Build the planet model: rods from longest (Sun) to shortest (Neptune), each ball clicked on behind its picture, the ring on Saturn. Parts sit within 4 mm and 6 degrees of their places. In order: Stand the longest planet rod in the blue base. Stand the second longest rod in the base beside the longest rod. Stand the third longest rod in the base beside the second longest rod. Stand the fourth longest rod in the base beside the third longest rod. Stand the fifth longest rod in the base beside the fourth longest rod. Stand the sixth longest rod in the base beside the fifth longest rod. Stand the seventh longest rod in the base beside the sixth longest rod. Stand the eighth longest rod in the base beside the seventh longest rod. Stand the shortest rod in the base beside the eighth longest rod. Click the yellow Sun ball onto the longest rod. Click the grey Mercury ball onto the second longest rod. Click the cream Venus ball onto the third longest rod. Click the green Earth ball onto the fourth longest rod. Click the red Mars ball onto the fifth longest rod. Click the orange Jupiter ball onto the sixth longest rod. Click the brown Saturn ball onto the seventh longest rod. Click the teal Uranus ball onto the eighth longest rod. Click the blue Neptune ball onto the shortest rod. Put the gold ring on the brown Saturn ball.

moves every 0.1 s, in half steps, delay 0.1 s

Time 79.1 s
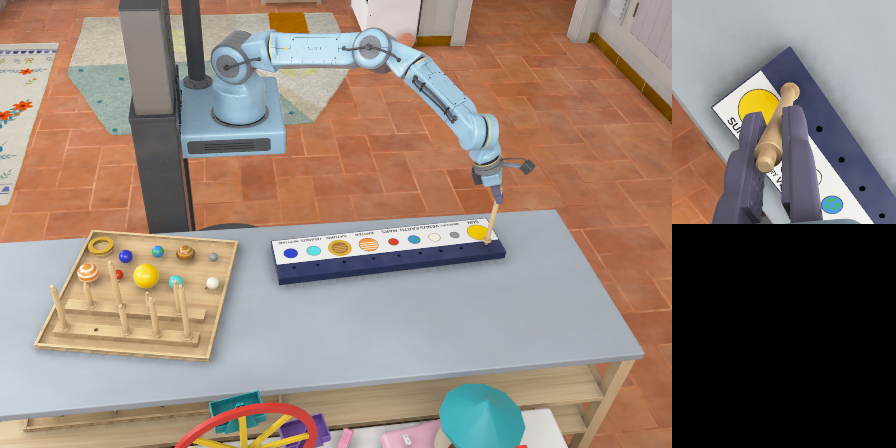C540 R617755575542590490479499402010e538687633

R499518498
R500518500
R500516500
hold
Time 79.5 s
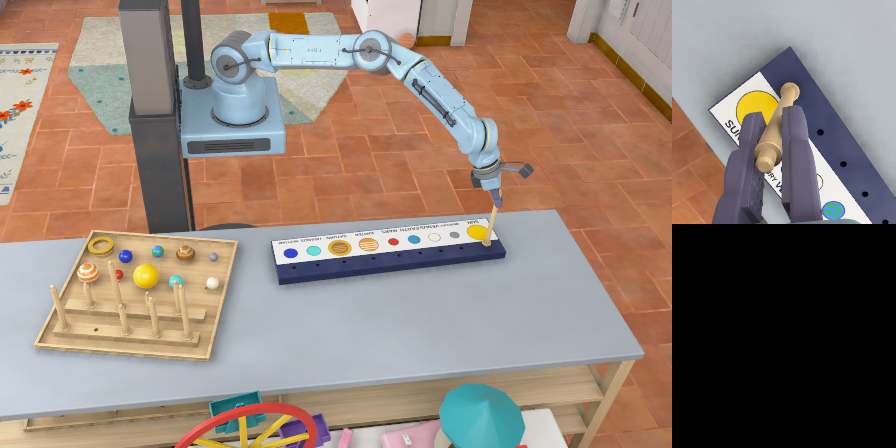C540 R617757575542590490479499402010e538687633

hold
R500514500
R500518500
R500522500
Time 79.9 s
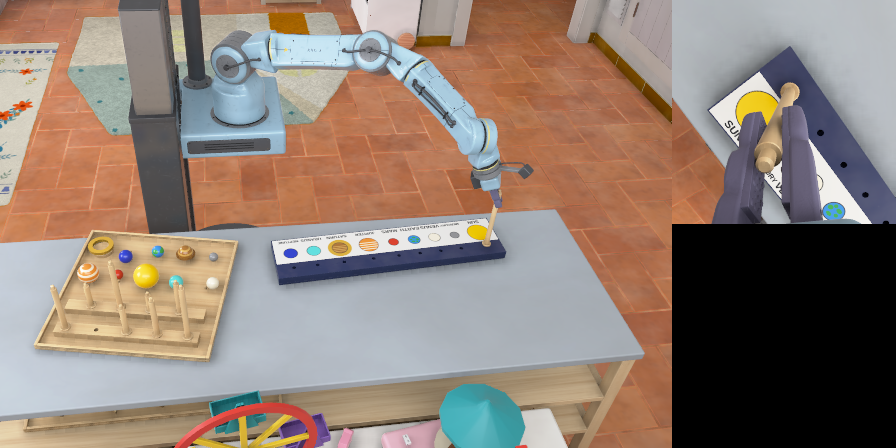C540 R617758575542590490479499402010e538688633

R500520500
R500516500
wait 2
R500520500
R500526500
hold
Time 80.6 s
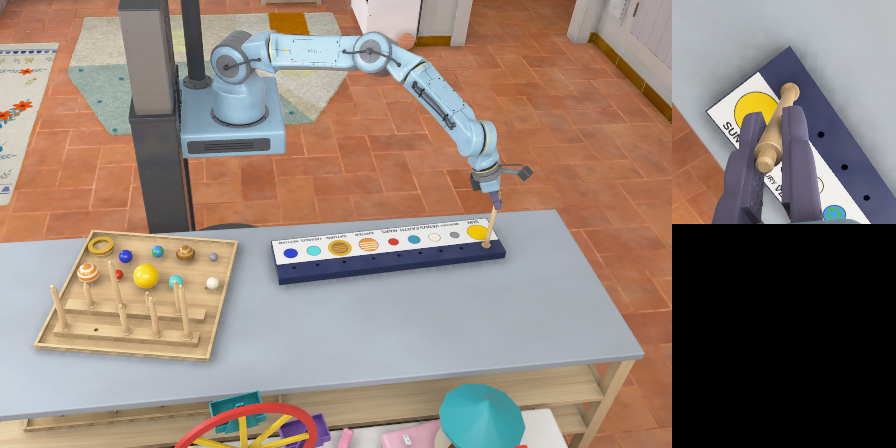C540 R617759575542590490479499402011e538689632

hold
R499522498
hold
hold
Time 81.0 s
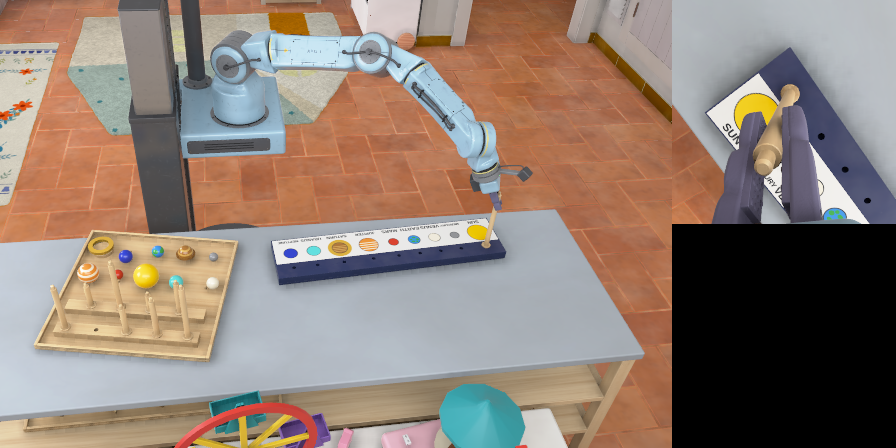C540 R617759575543590490479500402010e538689632

R500512500
R500502500500500503511
R498500501
hold
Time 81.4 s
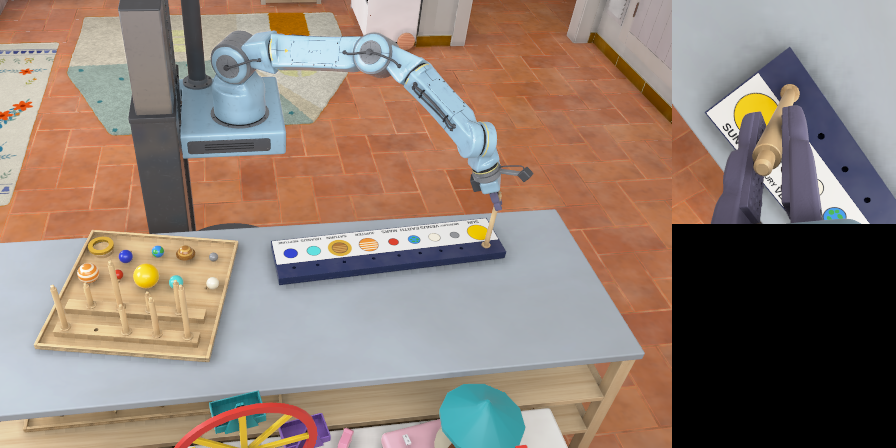C540 R617759575542590490479499402014e538689632

hold
hold
hold
R499482496
R499462493
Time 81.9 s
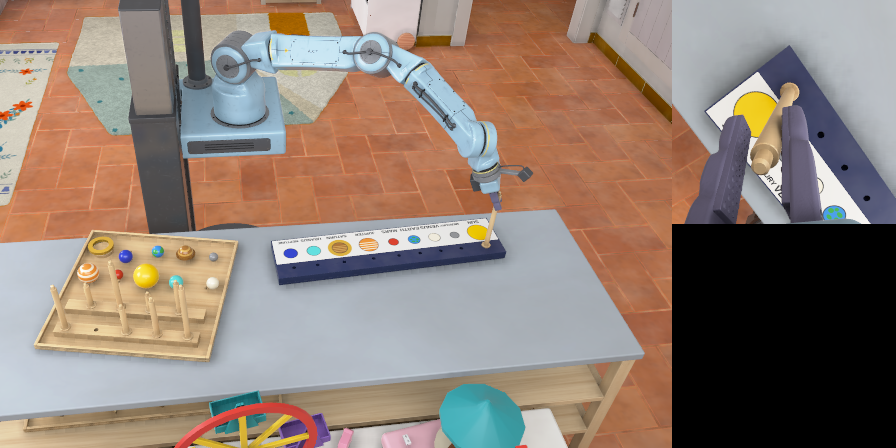C540 R617759575541590490479499402022e538689632

R498436494
R492422494500500500506
R463428485500502500500
R430450469500504500500
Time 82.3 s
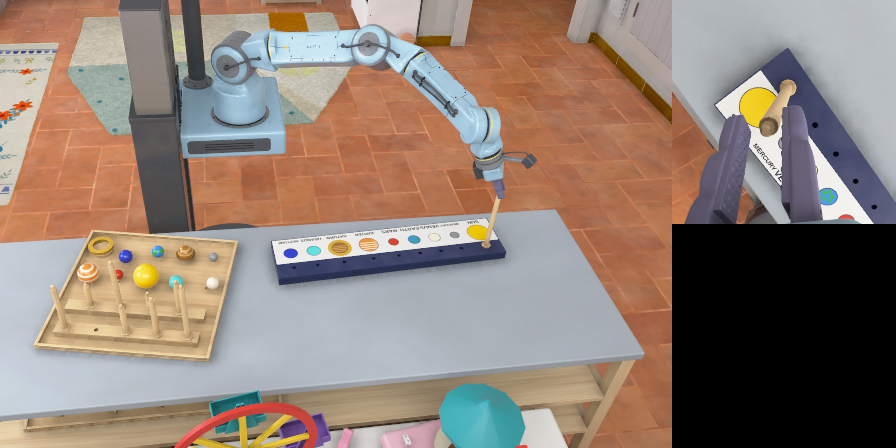C540 R616747574542590490479499402023e536682633

R411476459500504500500
R404492457500506500500
R404500457500506500500
R399502455500506500500
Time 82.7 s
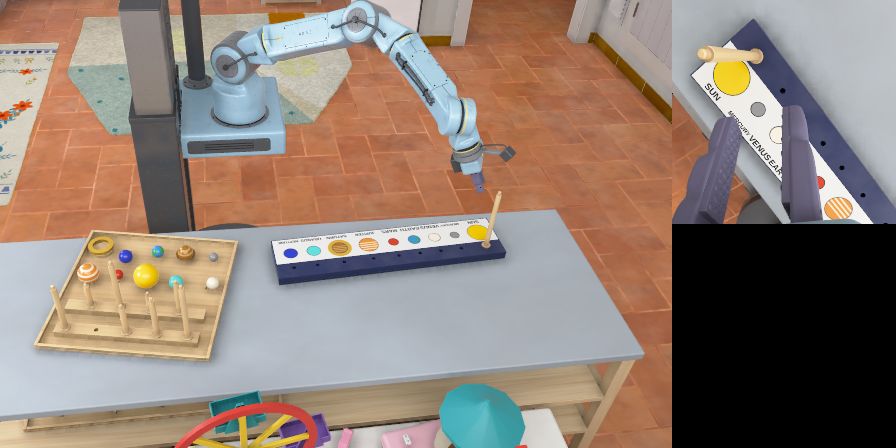C540 R596740565542590488475499403028e527664631

R399502455501508502500
R402500455501508502500
R404500457500508500500
R399502455500510500500
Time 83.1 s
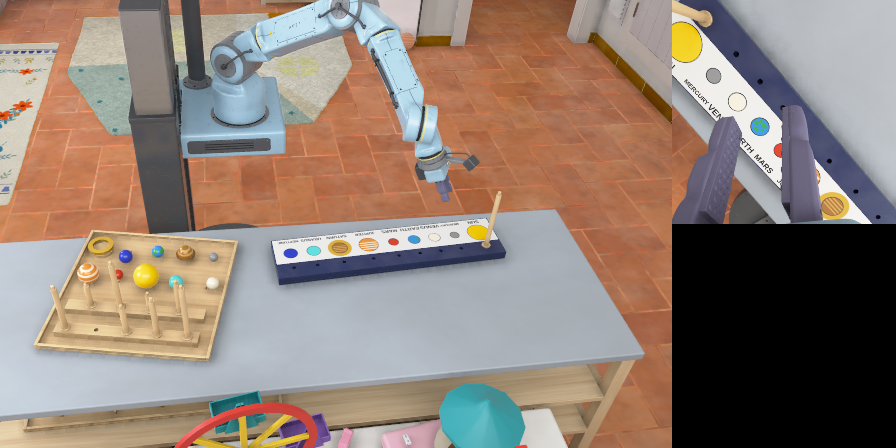C540 R577740556541590487471499404028e520657626

R401502457501510502500
R404502457501508502500
R404502457500508500500
R404500457500510500500e451482466
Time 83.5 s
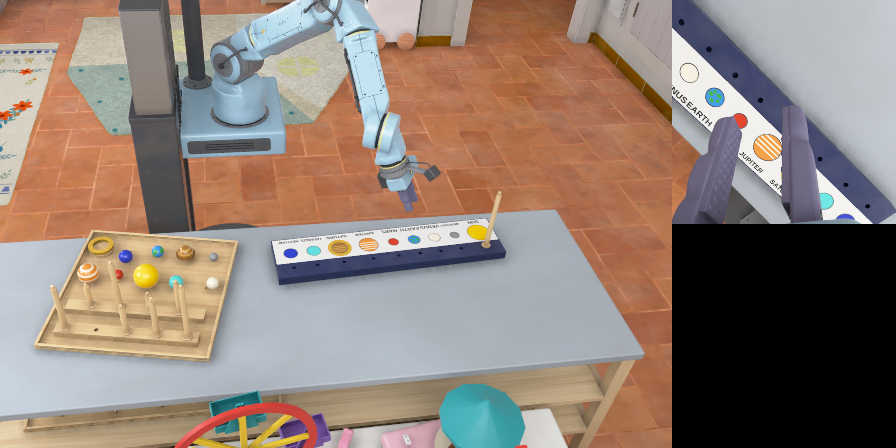C540 R555741546540590484464500407028e511652620

R402502455500510500500
R401500454500510500500
R402502458501510502500
R401502457500510503500
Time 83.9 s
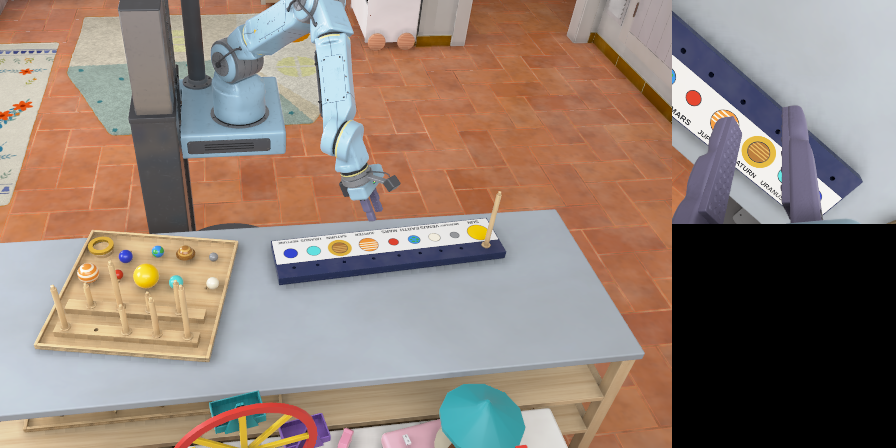C540 R534741537539590481457500409028e500648612

R401502457500510500500
R402500455500510500500
R399500455500512500500
R401502457500510500500
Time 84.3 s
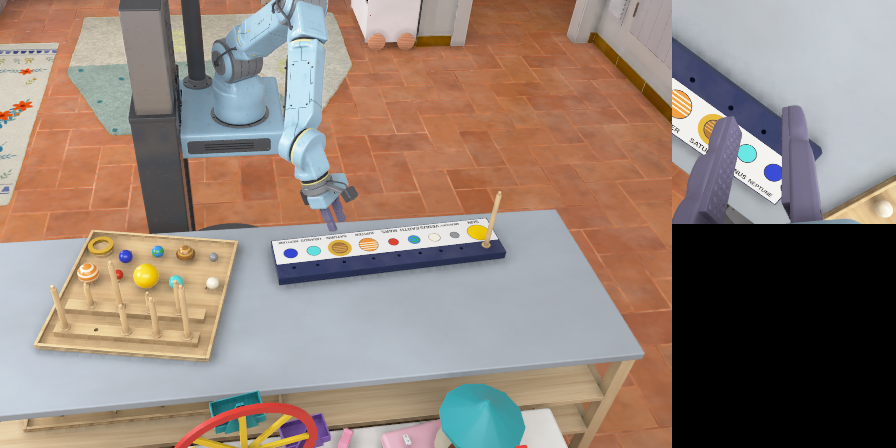C540 R509741526537590478450500414028e488648603

R399502455500510500500
R399502455500510500500
R404502457500508500500
R401500457501508502500
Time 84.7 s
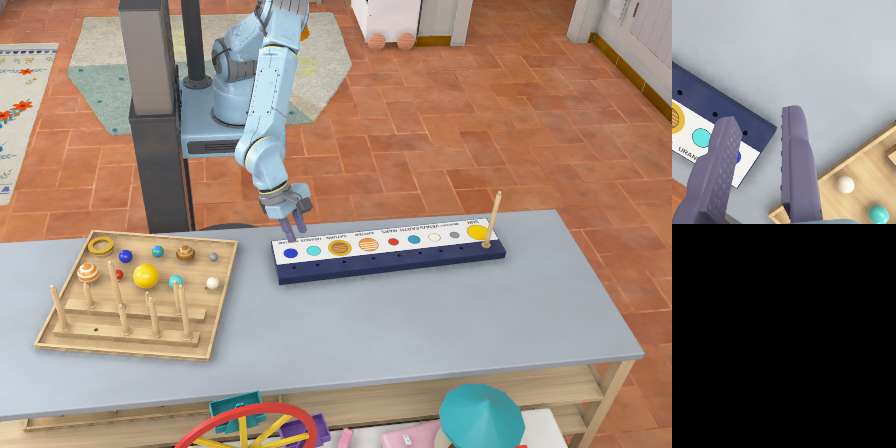C540 R488741516535590476443500418028e478651595

R401502457501510502500
R401502457500510500500
R401502457500508500500
R402500458500506500500
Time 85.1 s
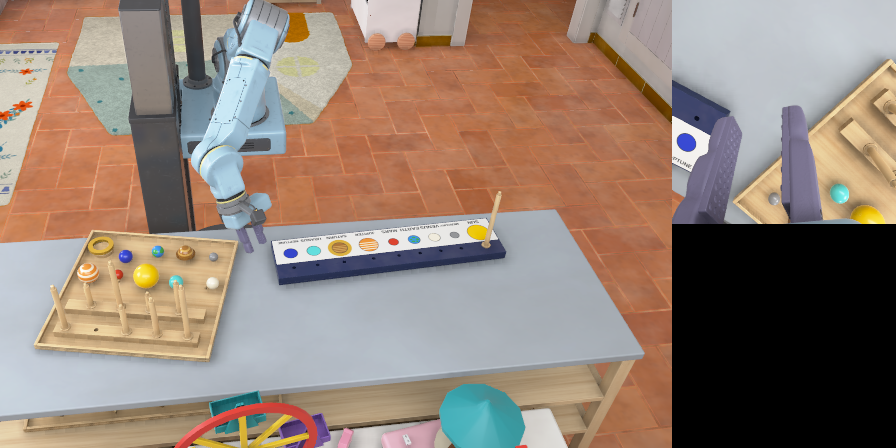C540 R466742506533591474438500422028e467657587

R401500457498506501500
R402502455498506501500
R408508459500506500500
R416514462
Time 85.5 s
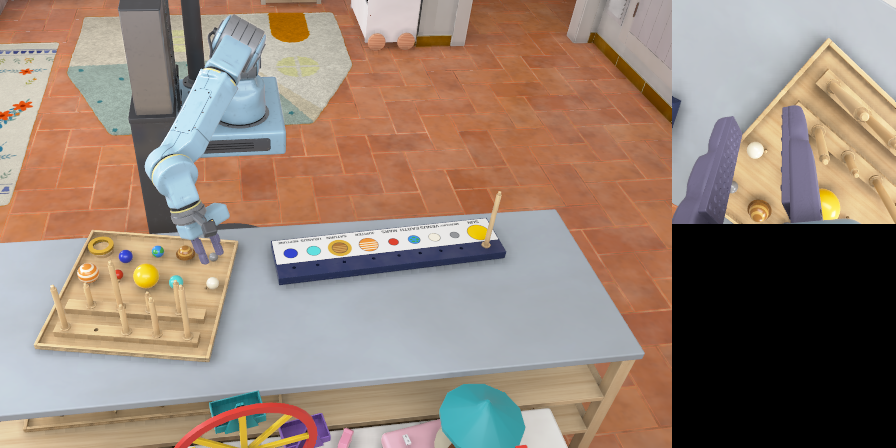C540 R445742497532591472435500424028e455665580

R438524469499502498500
R466530479499502498500
R486522491
hold
